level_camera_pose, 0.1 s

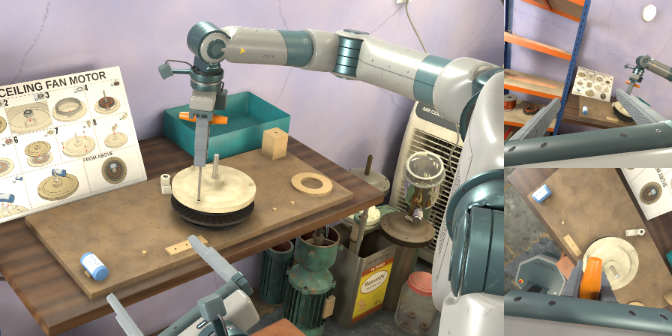R -41 707 1307, 0 100 0, 7 0 100, 23. L -74 613 773, -54 8 84, 74 -43 51, 128. Base. Camera 920, 5 48 87, 100 -10 0
R490677577500600500507500600023 L482653443446508584574457551128 B500500500

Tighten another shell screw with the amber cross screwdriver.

R490678577500600500568500574010 L481653443
